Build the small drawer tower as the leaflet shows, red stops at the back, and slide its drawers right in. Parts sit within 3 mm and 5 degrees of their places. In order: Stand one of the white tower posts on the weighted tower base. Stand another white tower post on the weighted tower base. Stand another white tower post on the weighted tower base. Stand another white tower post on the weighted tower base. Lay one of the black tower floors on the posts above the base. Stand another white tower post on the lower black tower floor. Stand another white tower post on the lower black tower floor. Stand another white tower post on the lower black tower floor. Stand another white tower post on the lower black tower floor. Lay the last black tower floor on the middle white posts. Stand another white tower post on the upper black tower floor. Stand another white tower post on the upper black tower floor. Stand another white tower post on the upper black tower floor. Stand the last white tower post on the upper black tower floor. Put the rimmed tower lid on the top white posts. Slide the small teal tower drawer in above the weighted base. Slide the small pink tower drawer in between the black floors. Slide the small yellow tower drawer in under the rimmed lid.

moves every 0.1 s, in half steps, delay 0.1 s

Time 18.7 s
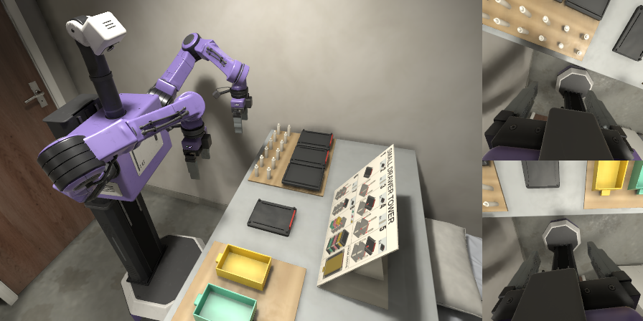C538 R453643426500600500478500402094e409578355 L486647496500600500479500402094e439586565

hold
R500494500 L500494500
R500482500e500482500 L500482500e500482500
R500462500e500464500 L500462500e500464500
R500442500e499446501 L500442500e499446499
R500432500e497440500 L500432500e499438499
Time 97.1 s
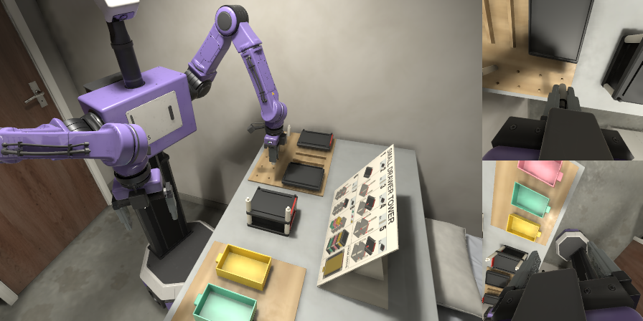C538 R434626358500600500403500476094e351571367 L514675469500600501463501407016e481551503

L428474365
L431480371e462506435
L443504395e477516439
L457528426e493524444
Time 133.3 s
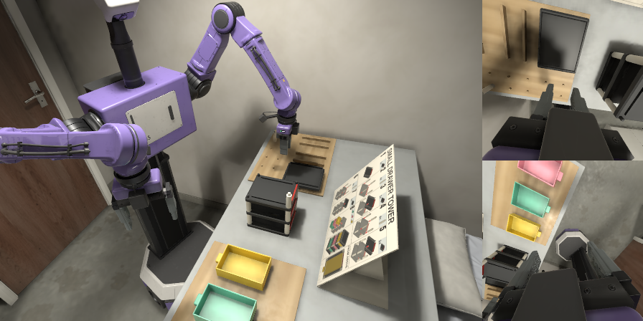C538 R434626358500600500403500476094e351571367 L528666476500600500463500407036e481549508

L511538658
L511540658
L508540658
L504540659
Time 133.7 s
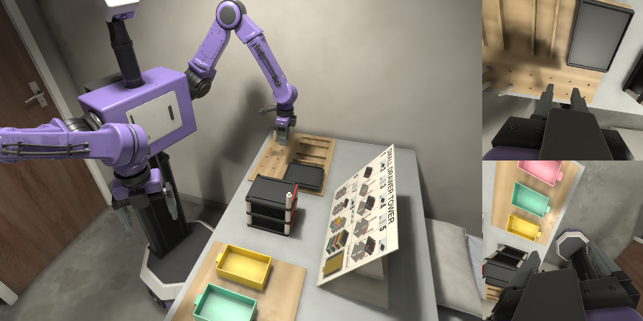C538 R434626358500600500403500476094e351571367 L529671500500600500463500407036e483549520

L497540660
L488540659
L480540659e501516575
L476538652e502516558
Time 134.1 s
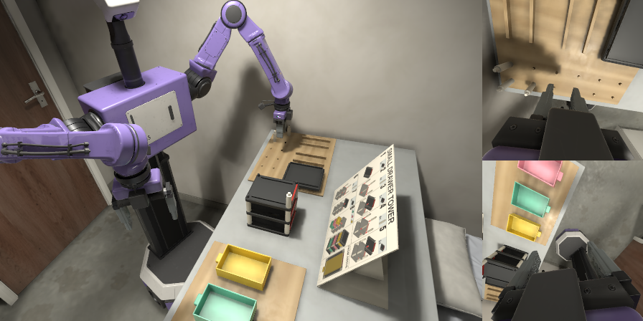C538 R434626358500600500403500476094e351571367 L529678523500600499463500407036e485551533

L477534635e504514540
L479526608e505510523
L488516570e504506510
Le503504503
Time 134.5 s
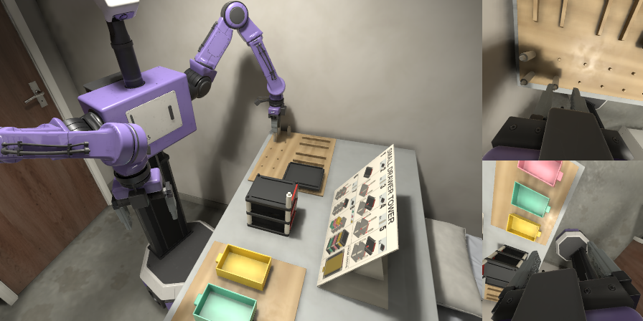C538 R434626358500600500403500476094e351571367 L525683543500600499463500407036e485554541

L498502515
hold
hold
hold
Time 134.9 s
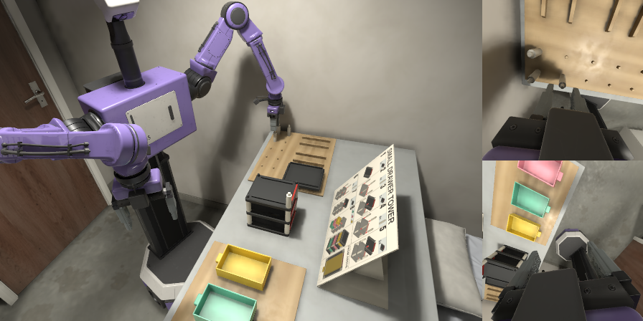C538 R434626358500600500403500476094e351571367 L524683546500600500463500407036e485554542

L501518501
L501536501
L501556501
L501566501
L500566500
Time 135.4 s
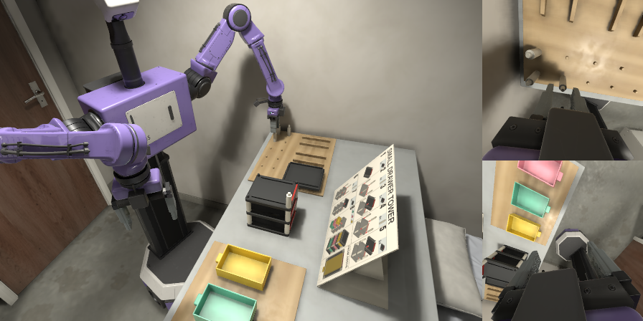C538 R434626358500600500403500476094e351571367 L524687546500600500463500407036e488557542

L500558500
L500540500
hold
hold
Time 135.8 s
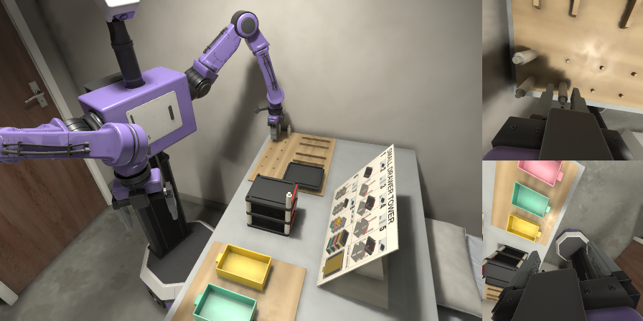C538 R434626358500600500403500476094e351571367 L525696546500600500463500407036e494563542

L499502499500500500464
hold
hold
L500500500
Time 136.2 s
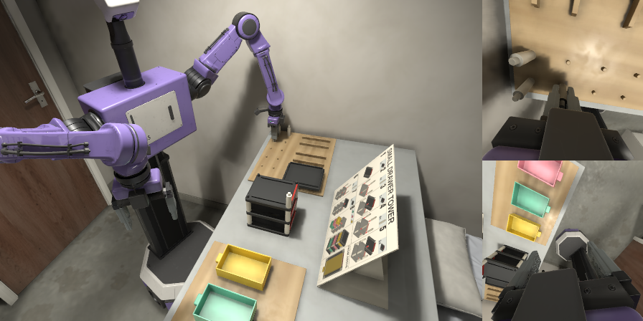C538 R434626358500600500403500476094e351571367 L525697546500600500463500407016e495564542

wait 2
L500474497
L499448490
L502426458
L502422422
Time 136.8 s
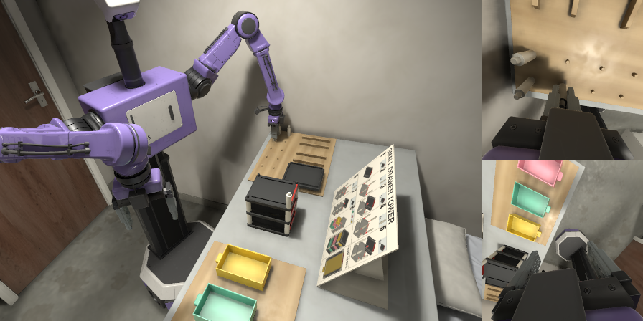C538 R435626358500600500403500476094e351571367 L525695546500600500463500407016e493562542

L504430386
L506442364
L507452353
L504456350
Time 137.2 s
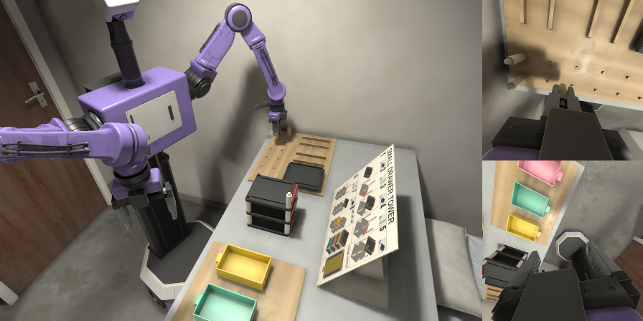C538 R434626358500600500403500476094e351571367 L526684532501600501463501407016e488554532

L501456347
L497456348
L489454348
L479456349
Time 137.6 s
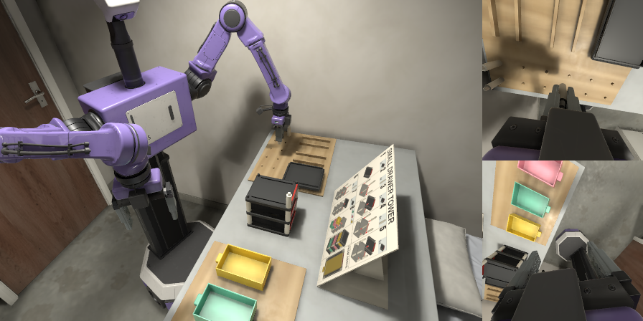C538 R434626358500600500403500476094e351571367 L527677510500600501463501407016e484550518

L466456353
L454456355
L446454357
L439454361
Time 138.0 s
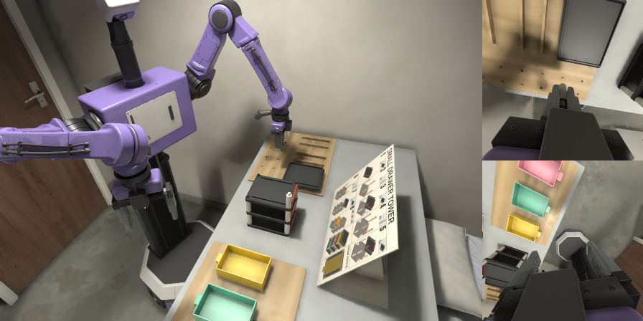C538 R434626358500600500403500476094e351571367 L523671488500600501463501407016e477547506

L436456361
L434456362
L434456362
L434456362
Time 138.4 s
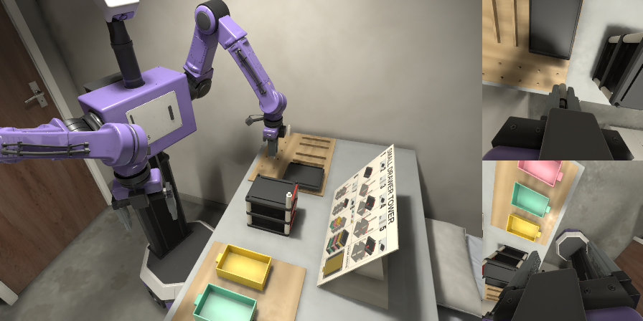C538 R434626358500600500403500476094e351571367 L514664467500600501463501407016e468546497

L433458361
L433462361e462510459
L432466359e485514465
L432472359e507518472
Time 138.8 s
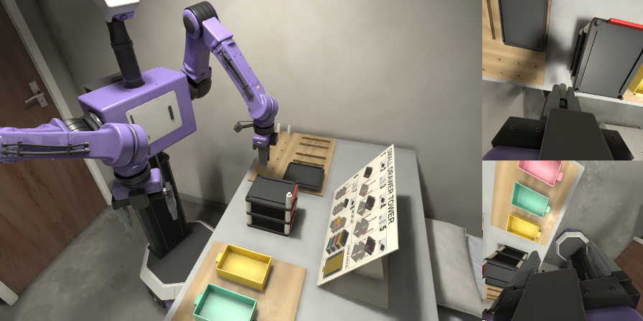C538 R434626358500600500403500476094e351571367 L504658447501600501463501407016e459546489

L432478359e525524471
L436486364497500500500e529530463
L448508390e530536459
L464530422e530536462
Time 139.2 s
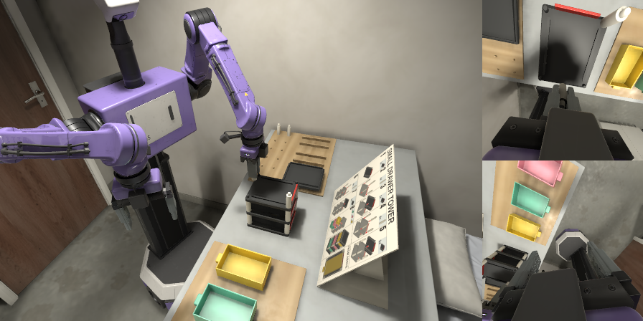C538 R434626358500600500403500476094e351571367 L493654423500600501463501407016e462551482

L479534457
hold
L496512493
hold
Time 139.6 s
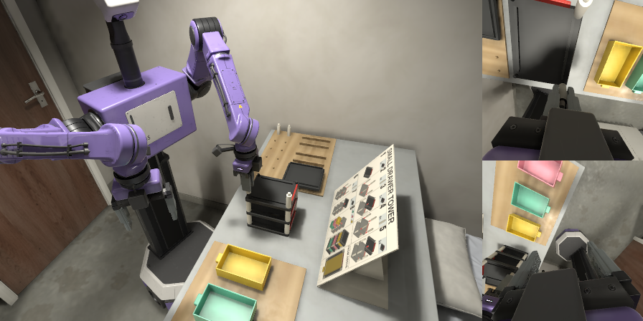C538 R434626358500600500403500476094e351571367 L490658416500600500463500407016e465554479

hold
hold
hold
hold
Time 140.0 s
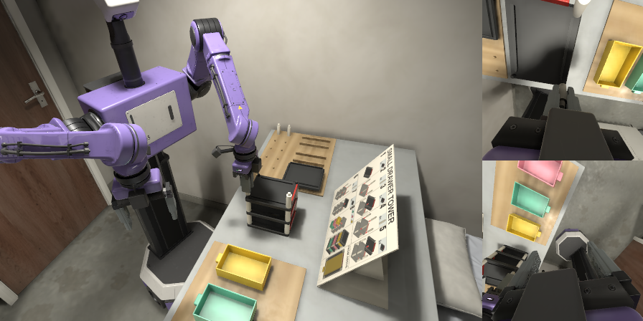C538 R434626358500600500403500476094e351571367 L490659415500600500463500407016e465554479

L499502501
L497506503
L499510501
L499514501
L500516500
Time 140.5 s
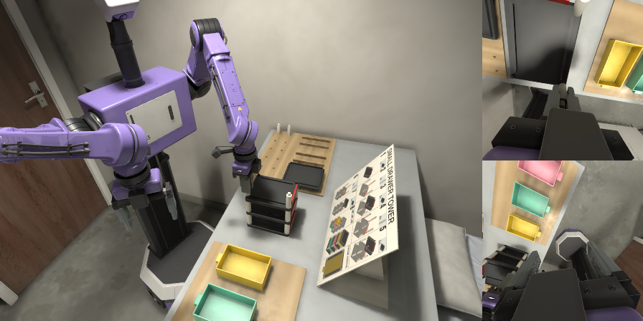C538 R434626358500600500403500476094e351571367 L490660416500600500463500407016e465555479

L500516500
L500516500
L500514500
L500512500
